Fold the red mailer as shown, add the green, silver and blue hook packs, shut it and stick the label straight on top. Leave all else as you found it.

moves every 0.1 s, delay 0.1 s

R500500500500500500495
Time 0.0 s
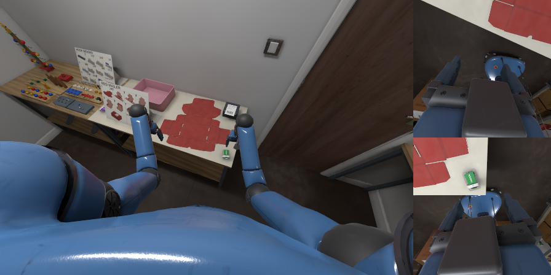C557 R544681351500600500599500483094e552644275 L420679365500600500599500483094e439644292

R502500501502501500500 L506500501502500500500
R506500502506503501486 L516500503504501499495
R510500504511505501500 L529501506505502498500
R514500505515506502496 L540501509505502497492
R514500505515506502500 L546501510505502496500
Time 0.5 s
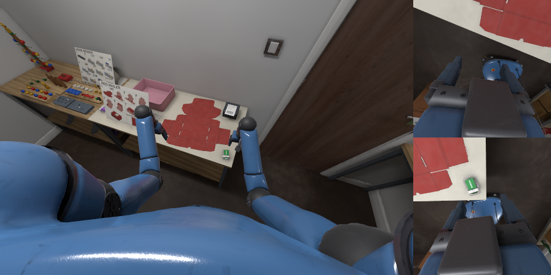C557 R548681353499599512598503478076e553646271 L430679368502600506598499482085e442645290

R512500504512505501500 L547502510505502496496
R507500503507503500500 L546503510505503496500
L546503511506503496496
L545502511506502496500
L546502510506502496500
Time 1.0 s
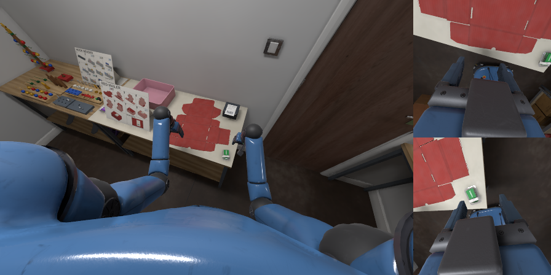C557 R552681355499596527596508473076e555649262 L458681374510598517597494476077e450646288

L540501508506502496500
L530501506504502497500
L518500504502501498500
hold
hold
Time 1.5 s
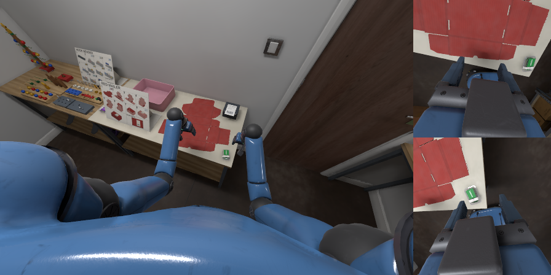C557 R552681355499596527596508473076e554649263 L472681377515596522596491474077e453646288

L499500500
hold
hold
B503502501
B508505501
B514509502
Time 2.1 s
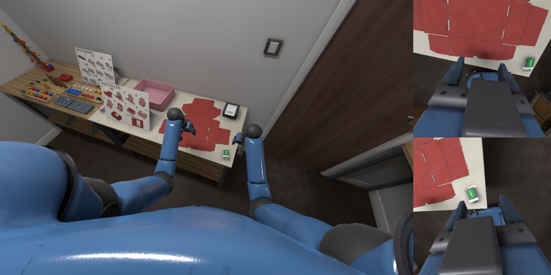C557 R552681355499596527596508473076e554649263 L472681377515596522596491474077e453646288

R499501502500500500500 B519512503
L499502502500500500500 B523515504
R499500502 B527518505
B530520506
B532521506
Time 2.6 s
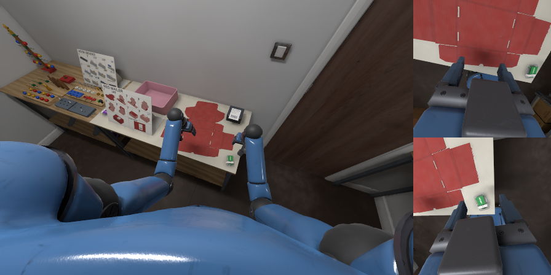C557 R552681355499596527596509473076e554649262 L472681377515596523596491474077e453646287

B533521505
B534522506
B534522506
B532521506
B530520505
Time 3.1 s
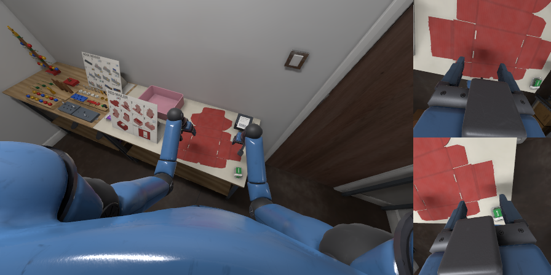C557 R552681354499596527596508473076e554649264 L472681377515596523596491474077e452646289

B528519505
B525516504
B521513504
B516510503
B511507502
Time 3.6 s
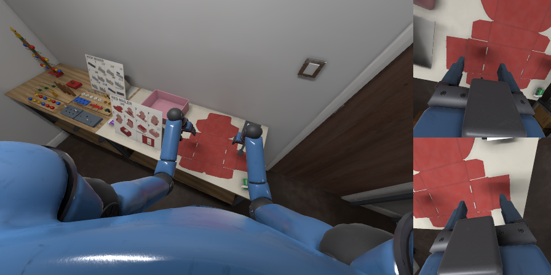C557 R552681354499596527596508473076e555649262 L472681376515596522596491474077e454646287

B505504501
hold
hold
hold
hold
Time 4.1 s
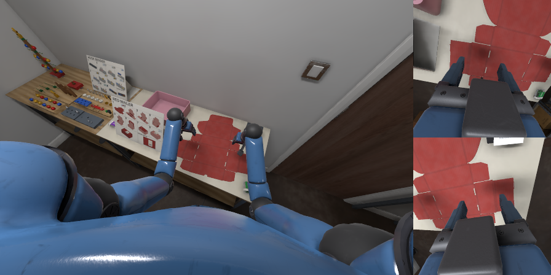C557 R552681355499596527596508473076e555649263 L472681377515596523596491474077e453646287

hold
hold
hold
hold
hold
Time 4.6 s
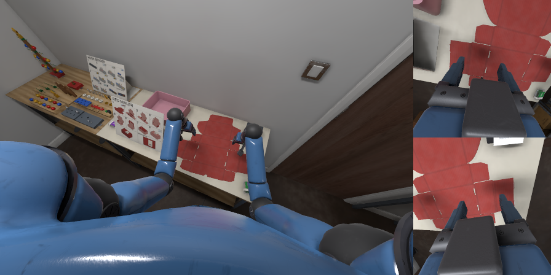C557 R552681354499596527596508473076e555649262 L472681376515596523596491474077e453646287

R500502500 L500502500
R500509500e500509500 L500509500e500509500
R500517500e500518500 L500517500e500518500
R500522500e500522500 L500522500e500522500
R500521500e500521500 L500521500e500521500
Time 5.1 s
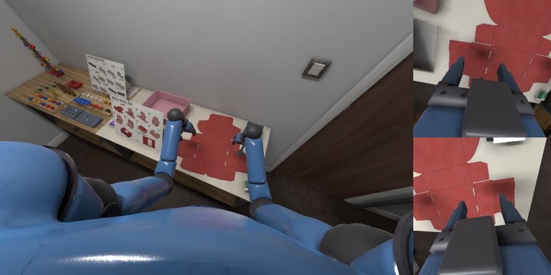C557 R552682355499596527596508473076e554649262 L472682377515596523596491474077e453646287

R500518500e500520500 L500518500e500520500
R500511500e500514501 L500511500e500514501
hold
hold
hold
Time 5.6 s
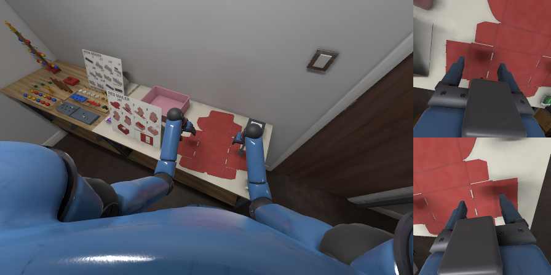C557 R552681355499596527596509473076e554649263 L472681377515596523596491474077e453646287

hold
R502509505500500501494 L501509505500500499492
R504520511500500501481 L502520512500500499479
R507530519501500502500 L503530520499500498500
R509538524501500502468 L504537526499500498476
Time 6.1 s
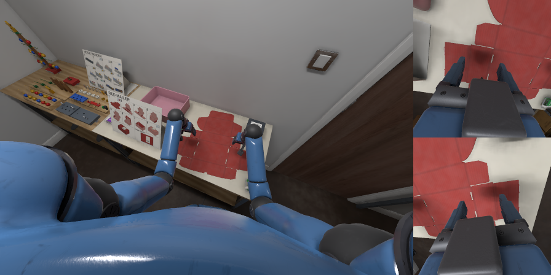C557 R553685357498596527596509473076e555648264 L473686379516596522596490474068e453646289

R510541526501500502500 L504540528500500498500
R509539524501500503500 L503539526500500497500
R506529514 L502530515
R502519504 L500519504
R500512500 L500512499
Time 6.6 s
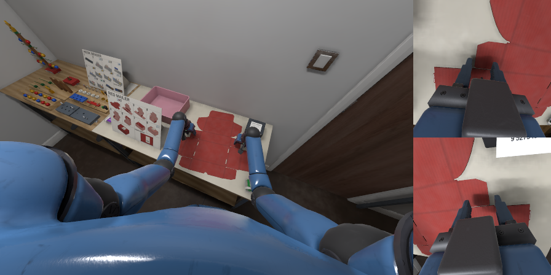C557 R557706368494596528595514473048e557645272 L475706391520596521595486474044e454640300

R499507499 L500507498
R497504497 L501504494
R495502494500499500500 L502502487500499500500
R493502488500498500500 L501502477499497500500
R494502482499497501500 L499502469499496500500
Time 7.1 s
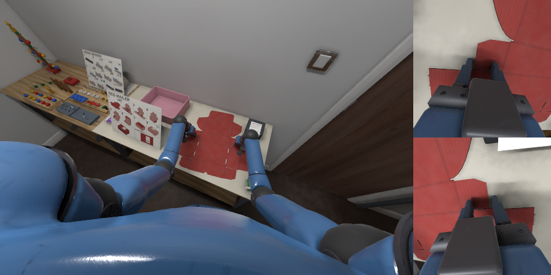C557 R556709368494596529596513474044e556646272 L475709390520595522596486474044e454641298

R496502479499495501500 L498502466499495500500
R499502479499495501500 L498502467499495500500
R500502483499496501500 L498502473498496499500
R500501489499497500500 L498501481498497499500
R502493496 L497493493499498500500
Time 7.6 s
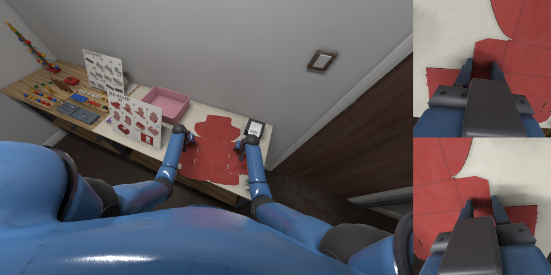C557 R555709360492595529597514482044e556649263 L474709375518595524597486481044e453648282

R501485502499499501489 L497483499499501501500
R483487500498499504500 L501477486502514505500
R462495494496499507478 L506478467504527509500
R452499490496499509500 L509484456505532511500
R450500490496499509484 L510489453505533512500
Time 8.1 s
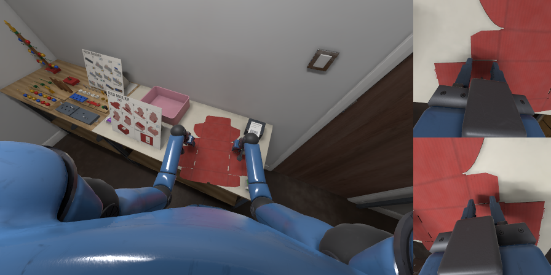C557 R547705358486596525597518484027e555649263 L474701365516596523593494463044e452650273

R451501490496498509500 L512496453504532511500
R451500491496498509489 L514502455504531510500
R452500491496499509500 L514506455504529510500
R455501492496499509500 L514507454504528510500
R473506494 L514508454504528510500
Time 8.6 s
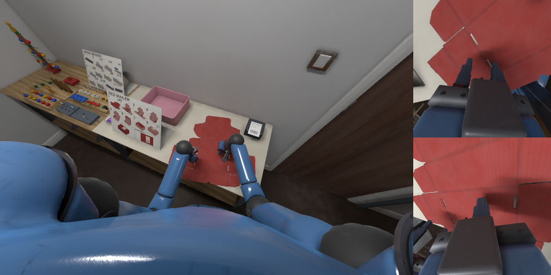C557 R519705353470594517593533484000e551648264 L481699340509596525554516417044e447652251

R492511498 L514508455504528509500
R499515500 L515508456504528509500
R501514501 L514508457504527509500
R501509500 L511506465503522507500
L508505476502516505500
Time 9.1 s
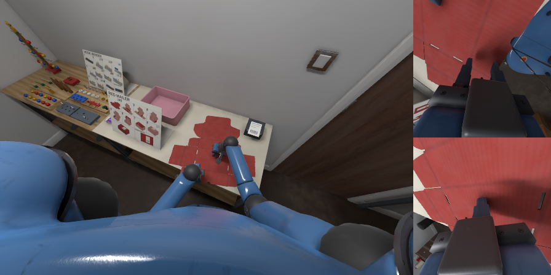C557 R512710352465592515591538485000e549648266 L488703315505595529500530404044e433649238

R501509500499500500500 L504503489501508503500
hold
hold
hold
hold
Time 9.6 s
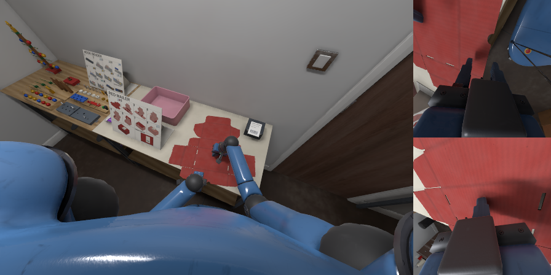C557 R512710352464592515591538484000e549648266 L490705309505595531484531406044e428648238

L501500502
L501501503
hold
L500500502
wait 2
L500507504
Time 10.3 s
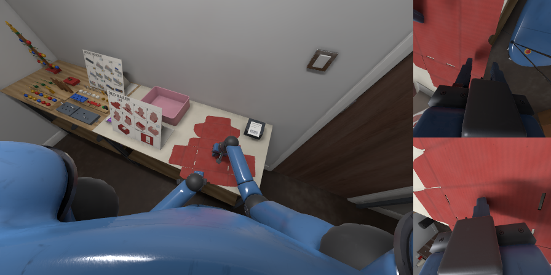C557 R512710352464592515591538484000e550648266 L491705309505595531484531406044e429648238

L500514507
L500521510
L500524512
L500514511
L500505509
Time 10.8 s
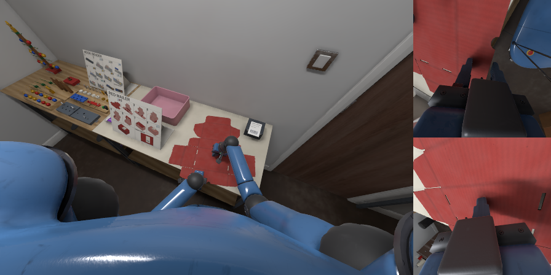C557 R512710353464592515591538484000e550648266 L491712313505595531484532406043e432649239

L500500509
L500495507
L501486508
L503478509
L504477512
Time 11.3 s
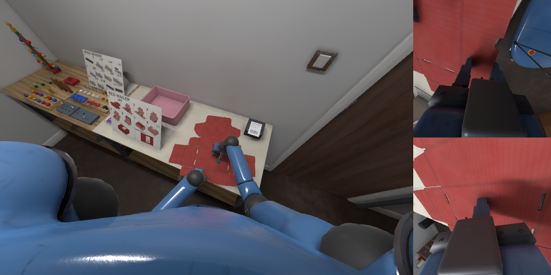C557 R513710353464592516591538484000e550648266 L490710315505595530484531406045e433649239

L504478516
R500509497 L505480520
L505483523
L504487523
L504490523501500499497
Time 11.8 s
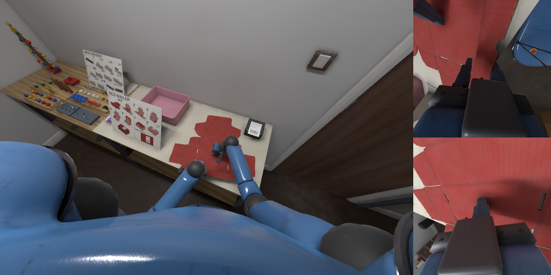C557 R513710353464592516591538484000e549648266 L492698323505595530484531406045e440651245

L504497520
L503504516502500500495
L501511510504499500500
L500519505503499499480
L500514500494500501500
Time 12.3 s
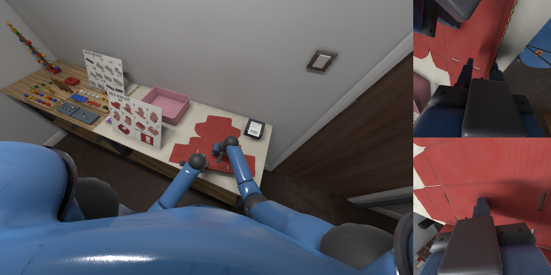C557 R513710353464592516591538485000e549648267 L493699330505594532484533407040e443652248

L500509497484500503473
L500506495479500503500
L500505496480499503500
L500504498487499502500
hold
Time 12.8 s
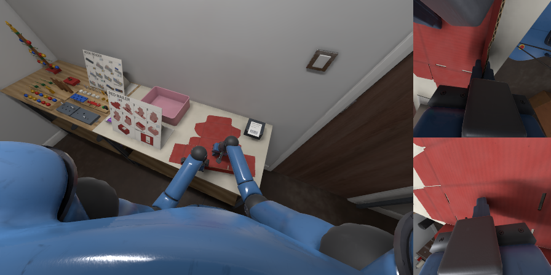C557 R513710353464592516591538484000e549648266 L493703328501600506482506402007e450652257

hold
hold
R505499493
R511489488
R519477482
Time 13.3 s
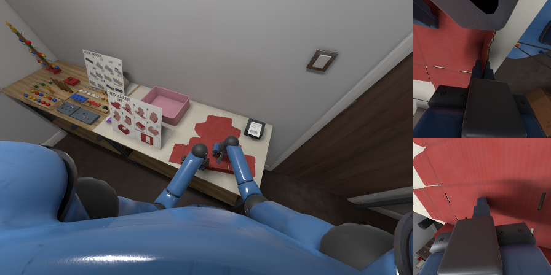C557 R514709350464592515591538484000e551649263 L493703327501600503482503402007e451652258

R525468478501500499500
R529470472501501498500
R531476468501502498500
R532479466501502498500
R532480465501501498500
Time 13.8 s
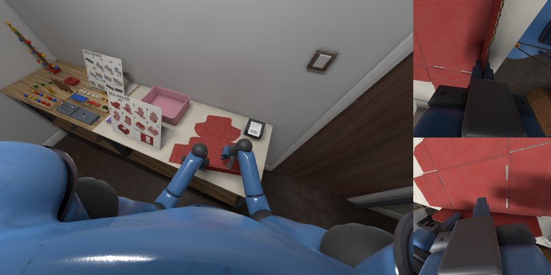C557 R527695338466593517592536483000e554652249 L493703327501600503482503402007e451652258

R529482463501501498500
R525488461501501498500
R518502460
R510518463
R504534478
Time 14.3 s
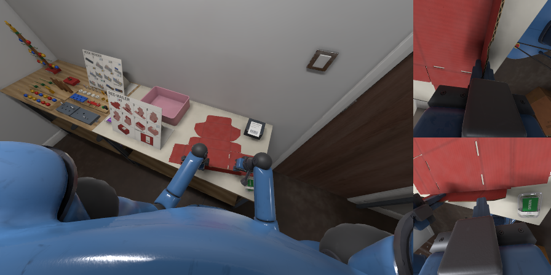C557 R541689315469593520592534482000e554651223 L493703327501600503482503402007e451652258

R503542495
R509529513
R514510527
R509501533
R499500534 L499504498
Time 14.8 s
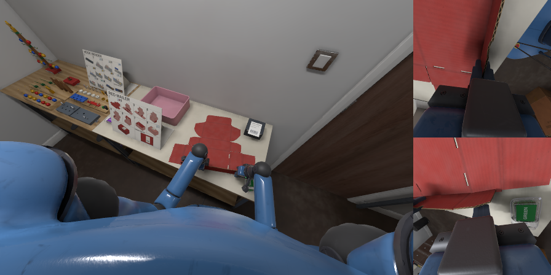C557 R545703317469593520592534483000e554651226 L493703327501600503483503402007e451652258

R487499532
R477499527
R470500518
R468500510
R473499502 L498501497498501499500
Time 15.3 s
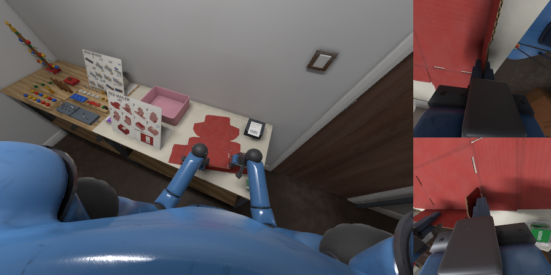C557 R535703332470593519593533482000e555652241 L493703327501600503484503401007e450652258

R481499498 L498498498498501498500
R497498503501500502500 L499494499498500495500
R513496512501500503500 L499489499498500493500
R525493522500500504500 L498488500498500494500
R530491527501500504500 L498489500499500494500
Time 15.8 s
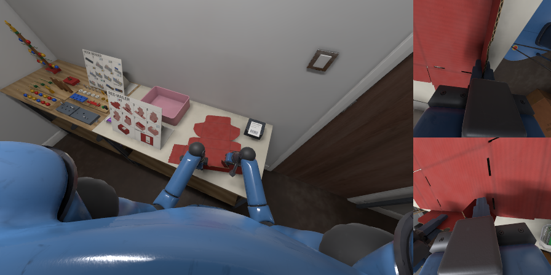C557 R532702335468593520592536483000e555652243 L492700327506600501483502401007e450652257

R520495518 L499494500499499496500
R507498506500500501500
hold
hold
hold
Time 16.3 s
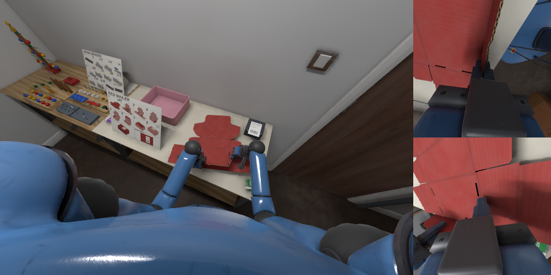C557 R540699342464591521590540483000e556651250 L492697327511599500484502401007e449652256

hold
L500500499
L500500498499500499500
hold
hold
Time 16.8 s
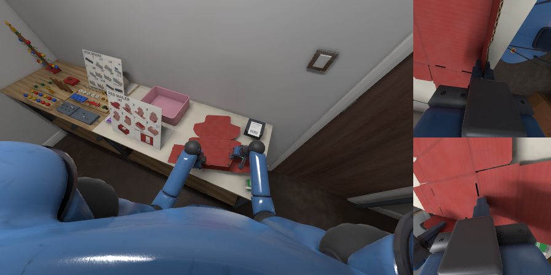C557 R540699342464591521590540483000e556651250 L491697326511599500484502401007e449652256

hold
R515497514501501503510 L500498500499500498500
R531493527502501507521 L499496500499500497500
R537492532503500510500 L499497500
R536495531503500512538
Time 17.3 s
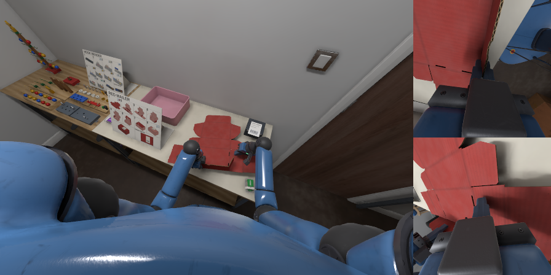C557 R551697351456586524586549484000e560649260 L491696326513599500483502401007e449652256

R535497531504501513500
R529501531504502513527
R507515526503501509500 L500499500499500499500
R485527520
R478520511
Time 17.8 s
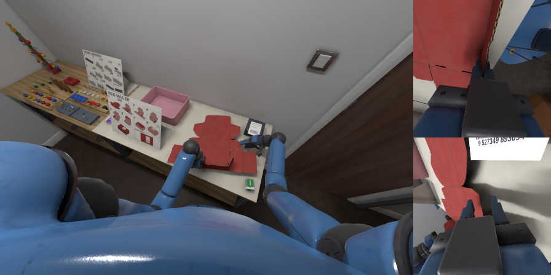C557 R560701366440575529575565486040e568644274 L491696327513599500483502401007e449652256

R482505504500501500495
R490491501 L500500499
R496482500501500500489
R496480500
R493481500500500500495
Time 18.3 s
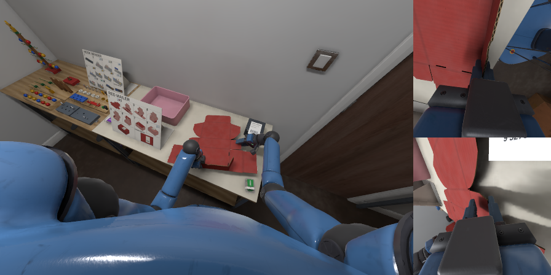C557 R554699368441575530575565486029e566643275 L491696327514599500483502401007e449652256

R489482501
R487484502 L500501500
R490493503 L501504499500500502500
R493503504500500499500 L503507499500500503500
R494507504499500498500 L503508499500501504500
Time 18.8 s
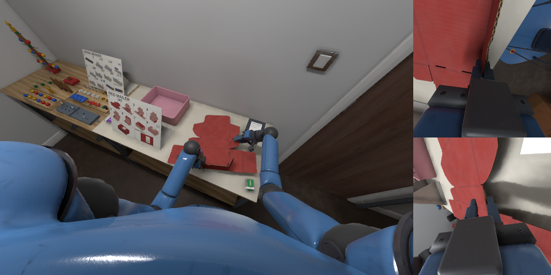C557 R549692369441575529575564485024e565644274 L492697326512599500484502401007e449652256

R494508504499500497500 L502509500500501504500
R494509504499500495500 L502509500500501504500
R493511503499500493500 L502509499500501504500
R493511503499500490500 L502509498500501504500
R494511504498500486500 L502508499500501503500
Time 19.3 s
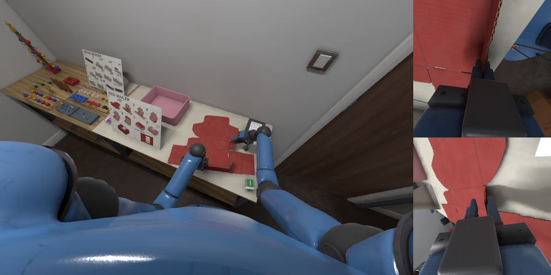C557 R545698371449581528581556484024e562643276 L492702326503600502485502401007e450652257

R493509504496500482500
R493507504496500479500 L500504499499501501500
R494507504496500476500
R496507503495500474490
R502504501496500479500
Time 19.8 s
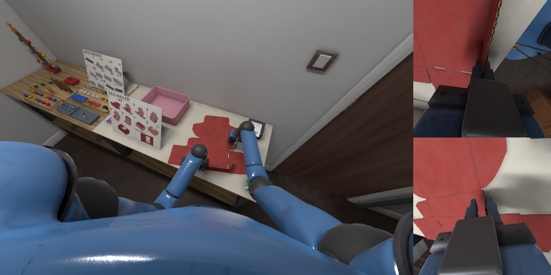C557 R542703373489597520597514481024e553641282 L493703326501600503485503401007e450652258

R508502500497500485500
R507501499498500492500
hold
hold
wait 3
R495501503500498500496
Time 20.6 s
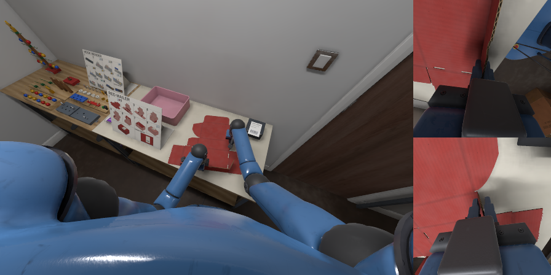C557 R544703373503599517598500481014e551639284 L493703326501600503485503401007e450652258

R491501505500496500500
R493500504500497500500
hold
hold
R501499500500500500497
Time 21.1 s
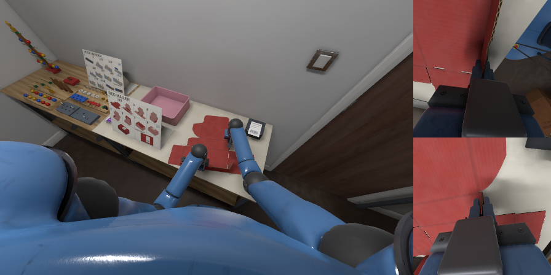C557 R542704374503599517599500485010e550638286 L493703326501600503485503401007e450652258

R500497497502500499500
R498494493504500498497
R497492487506500497500
R495492481507501496500
R494494478508502496500
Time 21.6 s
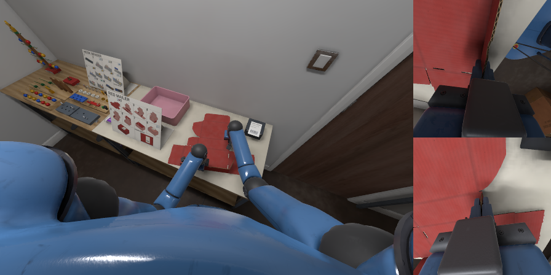C557 R541700371507596525599497484007e549644275 L493703326501600502484502401007e450652257

R493496477508502496500
R493499476507502497500
R493502476508503498505
R493505476508503499500
R493509477508503499500
